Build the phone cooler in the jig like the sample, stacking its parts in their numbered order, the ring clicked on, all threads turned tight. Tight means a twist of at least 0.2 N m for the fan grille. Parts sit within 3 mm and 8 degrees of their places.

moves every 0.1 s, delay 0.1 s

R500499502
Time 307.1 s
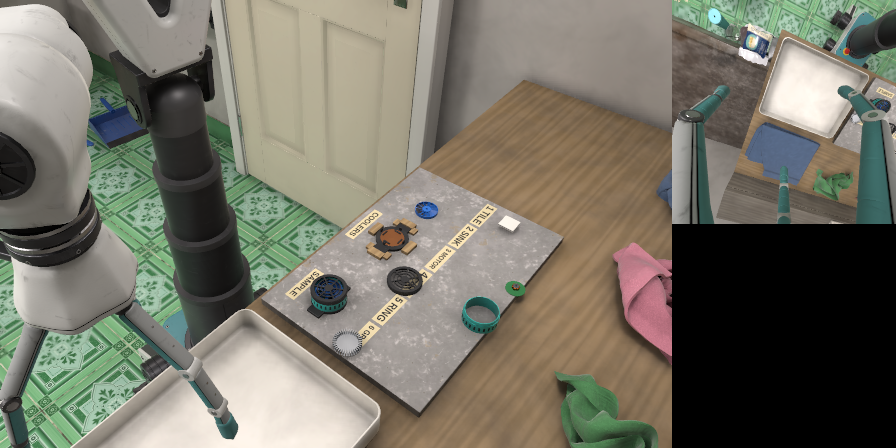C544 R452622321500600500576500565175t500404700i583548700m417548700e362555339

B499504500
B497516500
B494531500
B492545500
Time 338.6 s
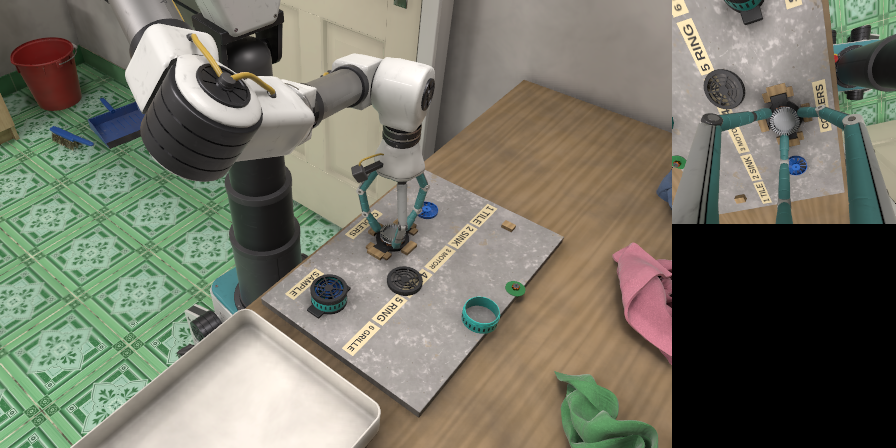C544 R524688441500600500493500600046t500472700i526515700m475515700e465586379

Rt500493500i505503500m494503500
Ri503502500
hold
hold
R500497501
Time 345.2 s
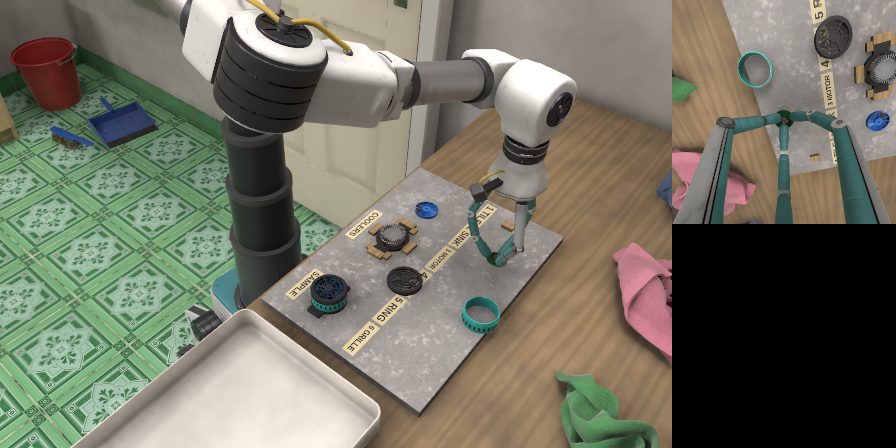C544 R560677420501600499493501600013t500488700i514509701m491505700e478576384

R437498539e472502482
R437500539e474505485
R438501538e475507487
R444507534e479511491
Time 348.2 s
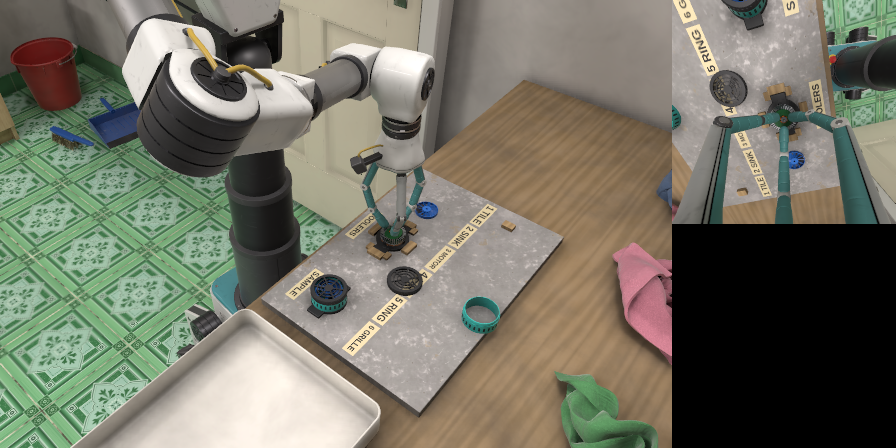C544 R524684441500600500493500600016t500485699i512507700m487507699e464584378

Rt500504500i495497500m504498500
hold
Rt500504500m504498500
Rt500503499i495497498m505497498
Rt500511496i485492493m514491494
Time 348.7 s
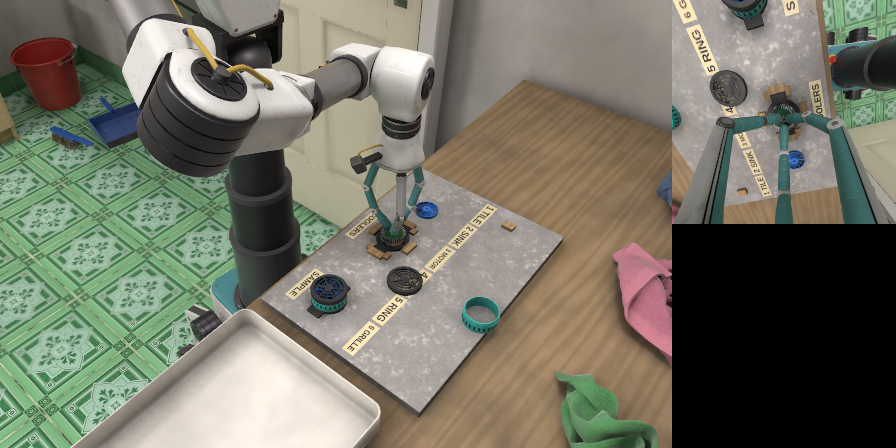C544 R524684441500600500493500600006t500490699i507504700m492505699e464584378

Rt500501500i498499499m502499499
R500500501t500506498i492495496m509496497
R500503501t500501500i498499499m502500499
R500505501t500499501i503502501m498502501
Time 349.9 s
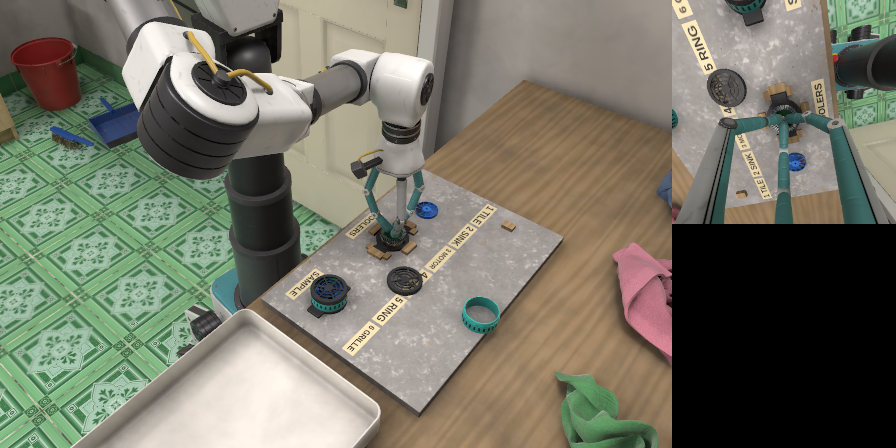C544 R524686441501600500493500600002t500491699i508504699m496502697e464585378

R499499501m492506505
Rm491506506
hold
Rm494503503
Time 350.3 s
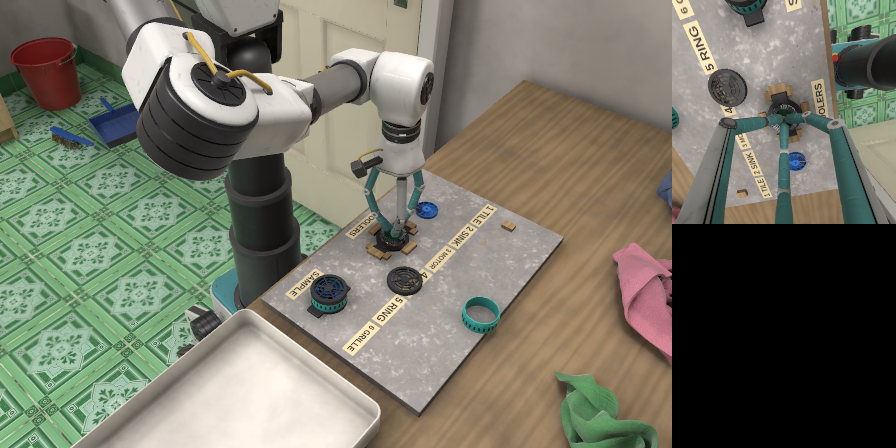C544 R524686441501600500493500600007t500491700i508505700m490506702e464585378

Rm500500499
R500501502500500501500t500499500i501500500
R499501502t500495500i505503500m497502498
Rt500494500i506503500m498501498
R499500501t500494500m499501499
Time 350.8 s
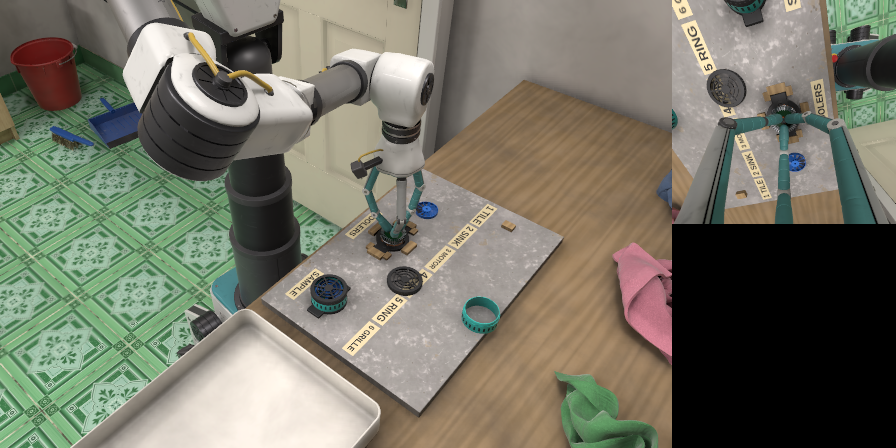C544 R524686441500600500493500600009t500490699i509505699m489506700e464585378

Rt500499500i502501500
R500493501t500499500
R500486501t500505499i493497498m506496498
R500481501t500512496i485492494m514492494
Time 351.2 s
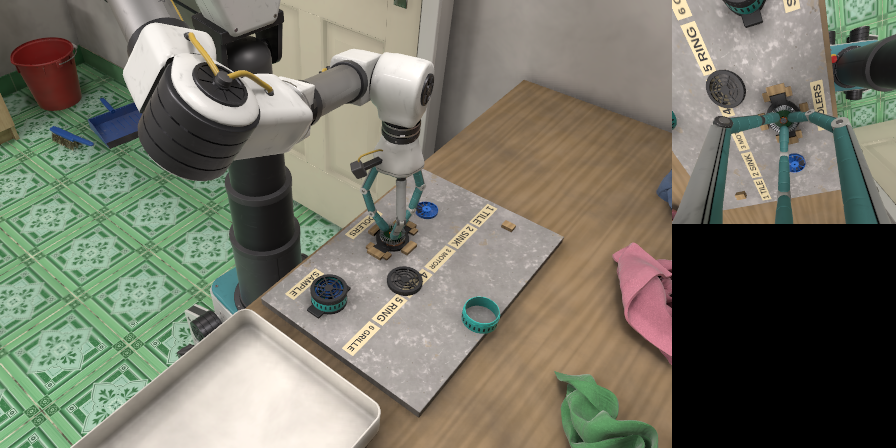C544 R524686441500600500493500600015t500486699i512507699m488507699e464584378

R500480501t500515494i481489492m519489492
R500485501t500495502i506503503m494504503
R500491501
hold
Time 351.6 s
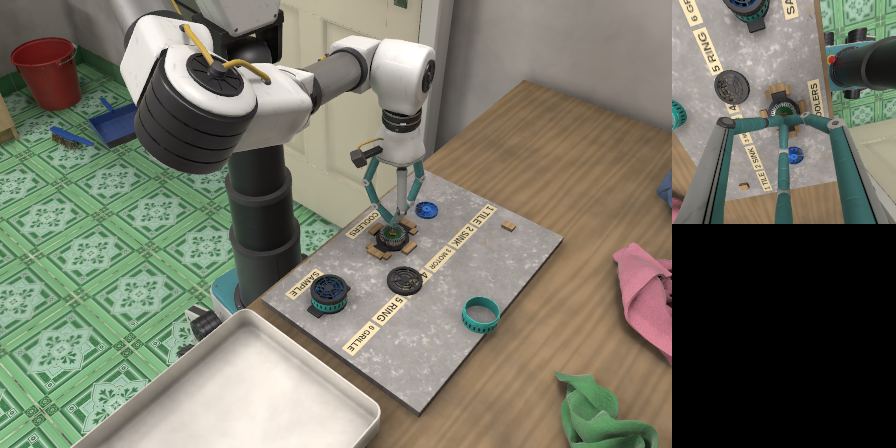C544 R524680441500600500493500600000t500493697i505503697m495502697e464582377

hold
Ri501501500
hold
R501497503t500496500i504502500m496502500
R503490505t500491500i508505500m491505500
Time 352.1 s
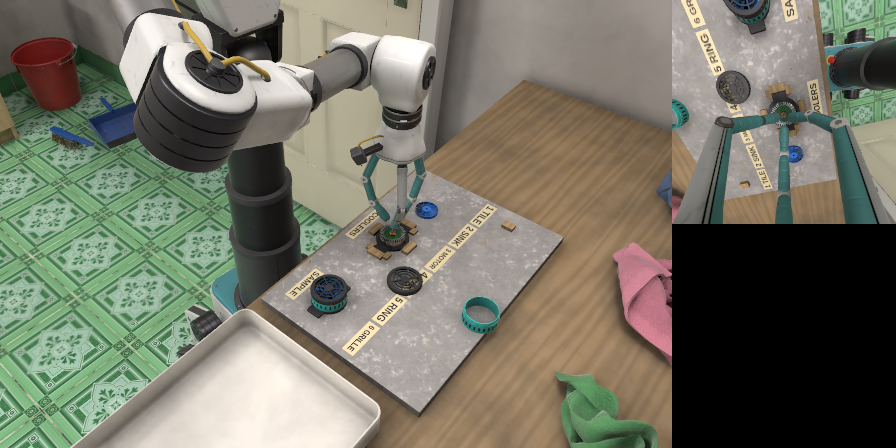C544 R524680441500600500493500600016t500486700i512507700m488507700e464582377

R509486511t500486500i512507500m488507500
R519486521t500484500i514508500m486508500
R529492532i510506500
R537499541
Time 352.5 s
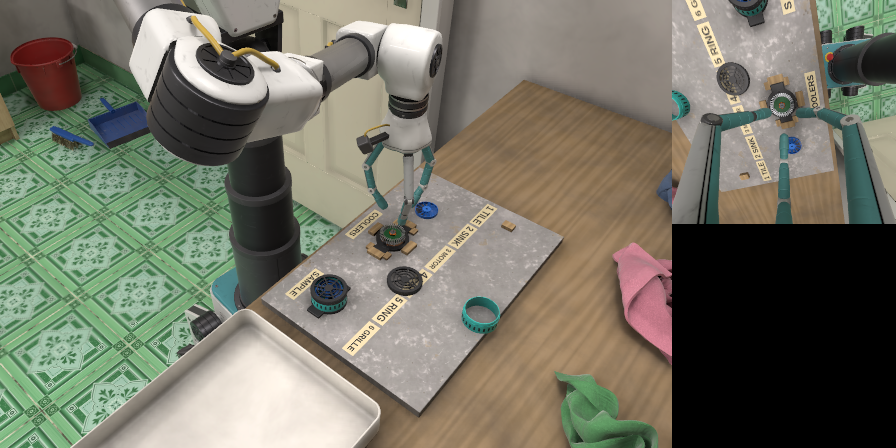C544 R527676445500600500493500600048t500469700i526515700m474515700e467580378

R538507543
R534516538
R525522529
R515523517
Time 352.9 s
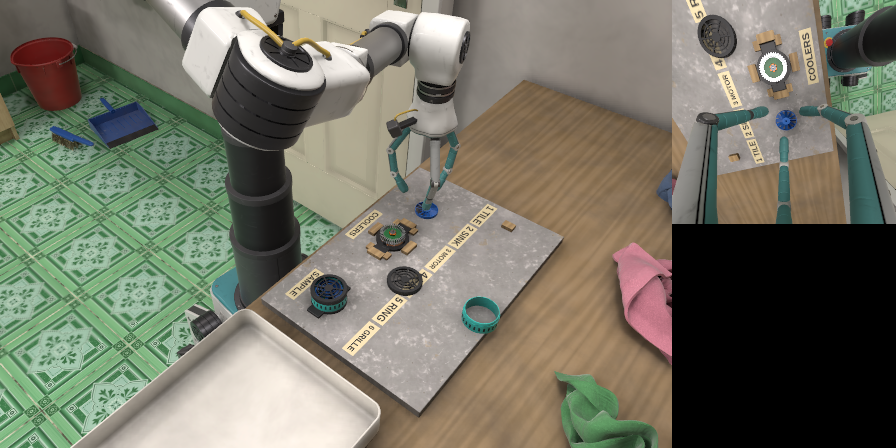C544 R539679457500600500493500600055t500466700i529517700m471517700e481584389

R506520509
hold
hold
hold
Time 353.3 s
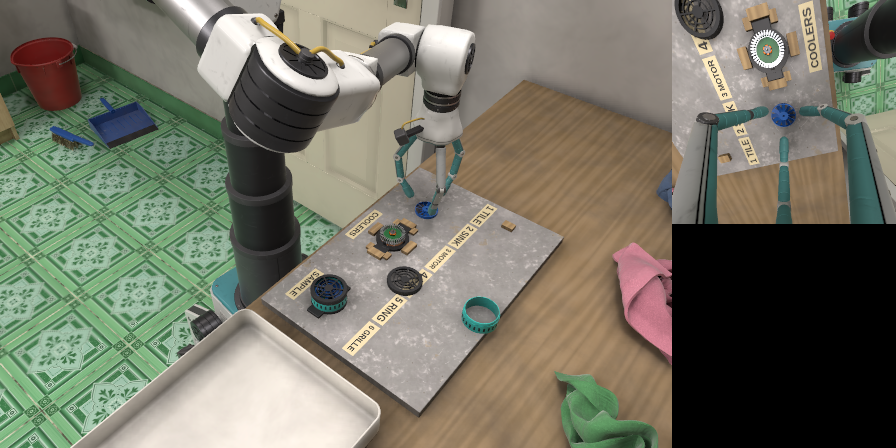C544 R542685460500600500492500600055t500466700i529517700m471517700e484589393

hold
hold
R500507501
R500513500
R500516500e500506503
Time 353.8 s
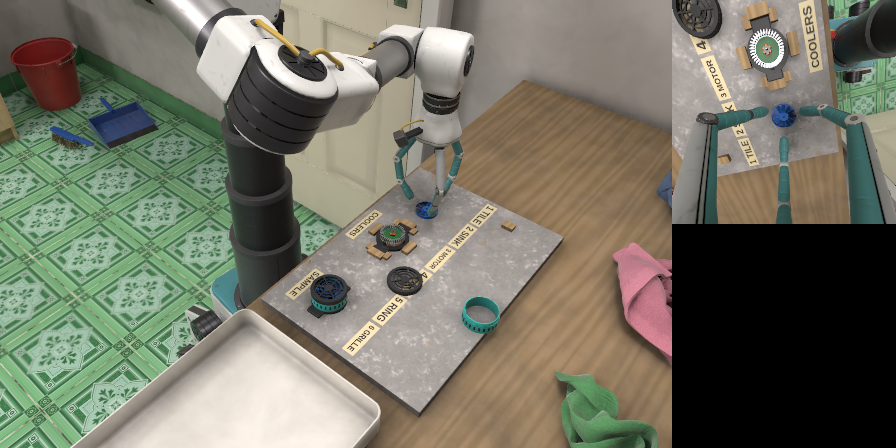C544 R542687460500600500493500600055t500466700i529517700m471517700e484590394

R500514501
hold
R500504501
hold
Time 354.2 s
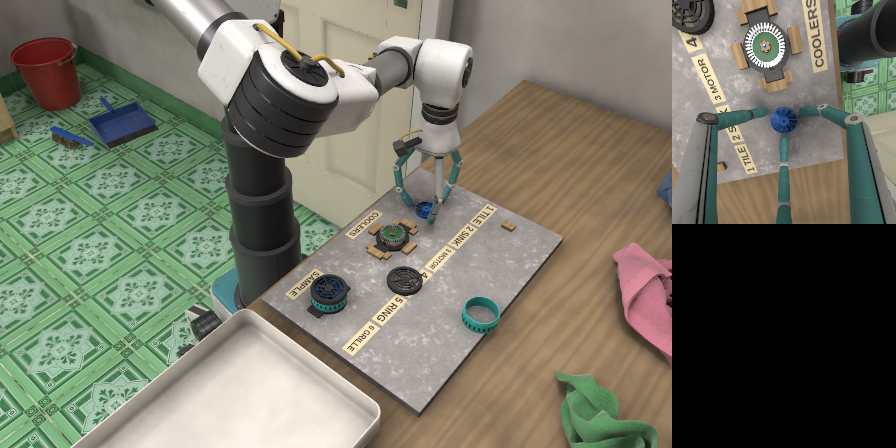C544 R542690460500600500493500600055t500466700i529517700m471517700e484591394

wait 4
R500501501i501500500
hold
hold
Rt500505500i496497500m504497500
hold
Rt500505500m504497500
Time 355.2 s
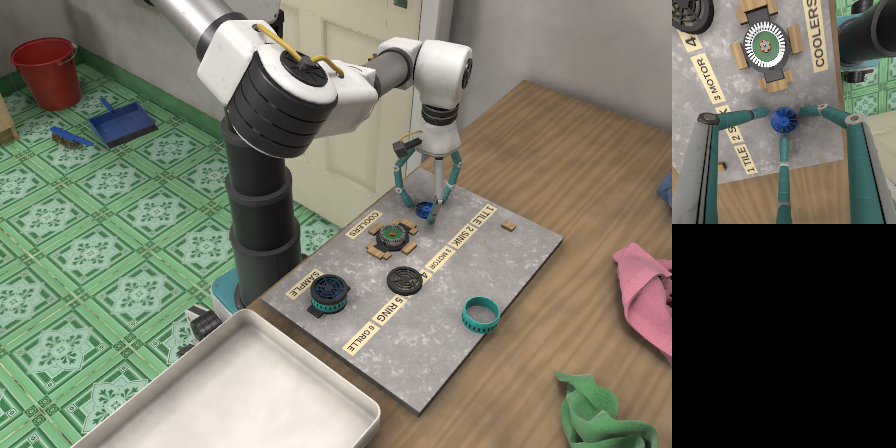C544 R542691460500600500493500600051t500469700i528516699m472516700e484591394

Rt500505500i496498500m505497500
Rt500505500i496498500
Rt500505500i496498500m505497500
Rt500501500i499500500m501500500
Rt500503499i496498499m504498499
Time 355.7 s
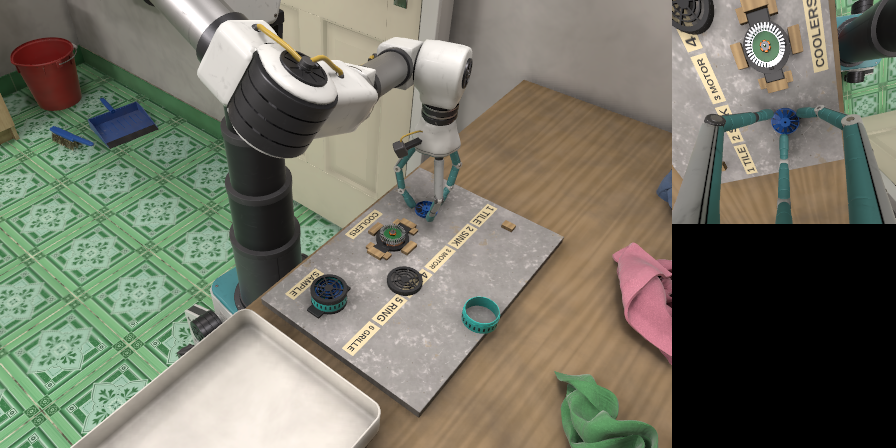C544 R542691460500600500493500600041t500475700i524514699m476514700e484591394

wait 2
R500494501
R499488500
R498476499
R495468495
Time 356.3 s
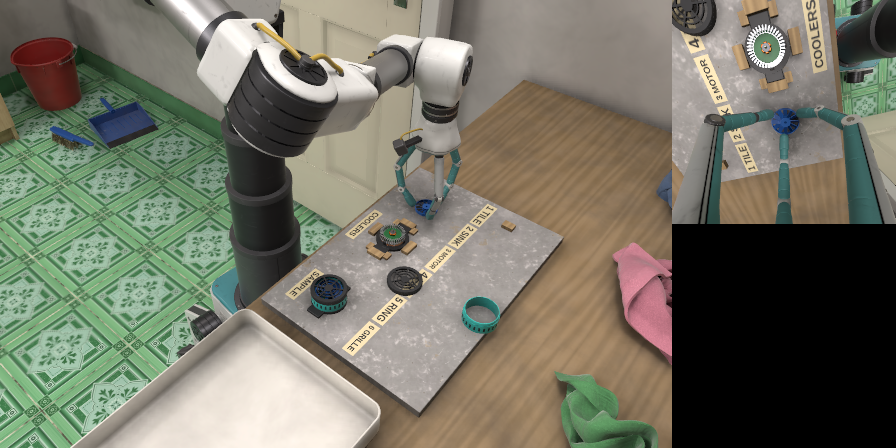C544 R541688460500600500493500600041t500476699i524514699m476514700e484589393

R486464485
R476468474
R468478464
R464490460
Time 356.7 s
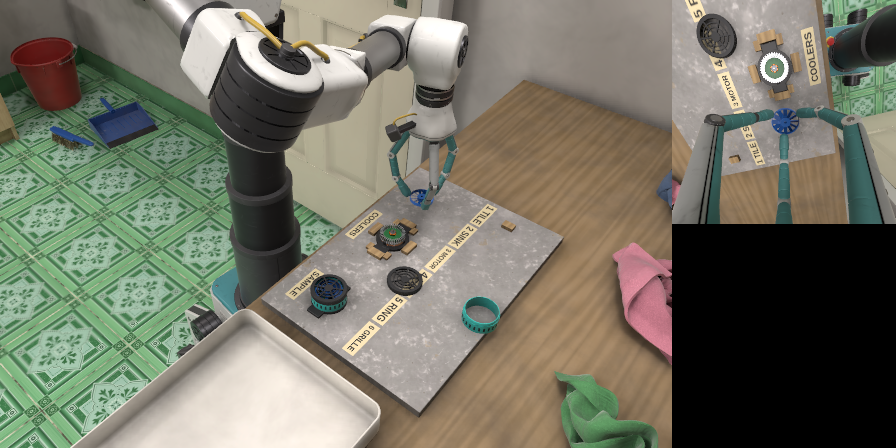C544 R535678452501600500493500600041t500476699i524514699m476514700e477583385

R466502462
R470510469
R480515480
R489516490
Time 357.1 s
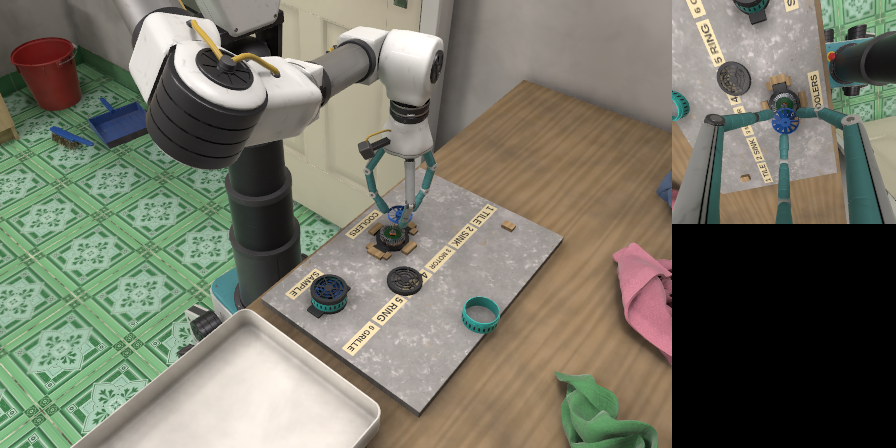C544 R525680441500600500493500600041t500476699i524514699m476514700e464582377

R496512497
hold
hold
hold
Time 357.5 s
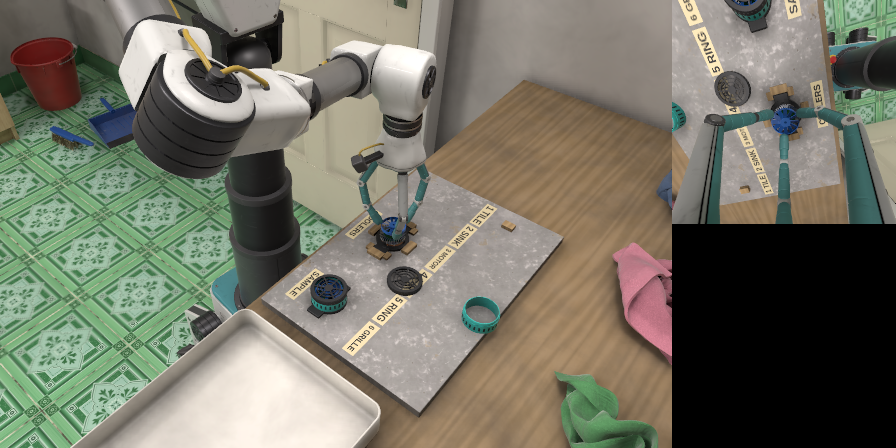C544 R524683440500600500493500600041t500476699i524514699m476514700e463584377

R500500501
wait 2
R500501502
R500503502
R500505502
R500506502
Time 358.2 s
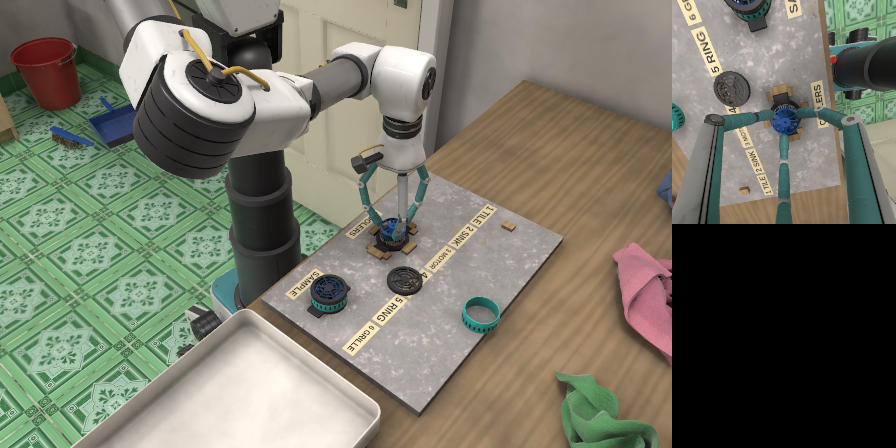C544 R524683440500600500493500600041t500476699i524514699m476514700e463584378

R500507501
hold
hold
hold
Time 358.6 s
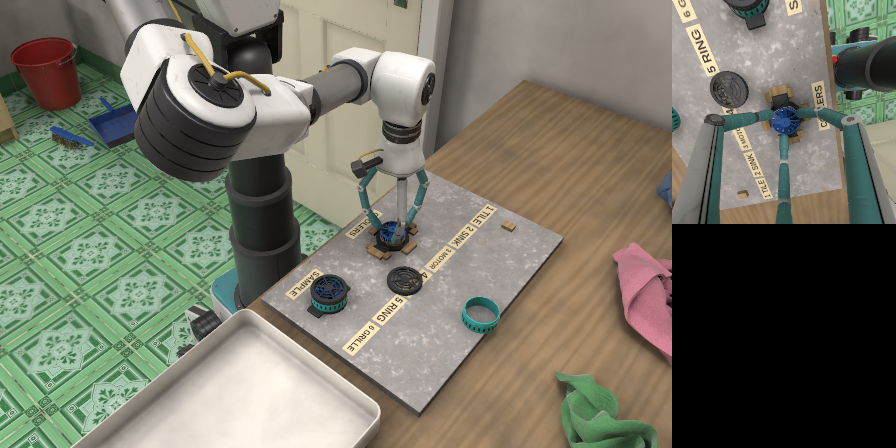C544 R524686440500600500493500600041t500476699i524514699m476514700e463585378

Rt500501499i497499499
Rt500501500i499500500m501499500
Rt500499500i501500500m499500500
Ri501500500m499501500
Rt500498500i502501500m498501500
Rt500497500i502501500m498501500
Rt500493500i504503500m496502500
Rt500488500i509505500m492505500
Rt500487500i510506500m490506500
